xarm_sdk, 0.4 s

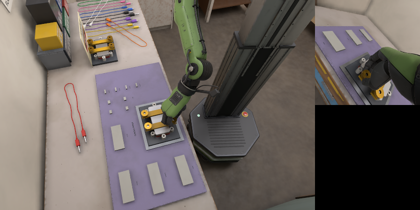R 278 -459 69, -1 1 -100, 61 -79 -1, 18, tips 14 31 124, 24 64 125, 9 64 125, -10 41 58. Base. Camera 603 -534 728, -51 2 -86, 3 100 1
arm.set_servo_cartesian([278.4, -459.0, 69.4, -179.4, 0.2, 37.6])
arm.set_gripper_position(156)
arm.move_thumb(13.6, 31.1, 123.8)
arm.move_index(24.3, 63.8, 124.8)
arm.move_middle(9.4, 63.7, 124.9)
arm.move_ring(-9.9, 40.9, 57.7)
base.move(0.0, 0.0, 0.0)

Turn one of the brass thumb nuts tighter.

arm.set_servo_cartesian([280.9, -458.7, 69.4, -178.5, 0.2, 10.6])
arm.set_gripper_position(10)
arm.move_thumb(24.0, 72.0, 102.5)
arm.move_index(20.4, 43.4, 116.8)
arm.move_middle(5.5, 42.7, 113.9)
arm.move_ring(-9.9, 42.3, 56.3)
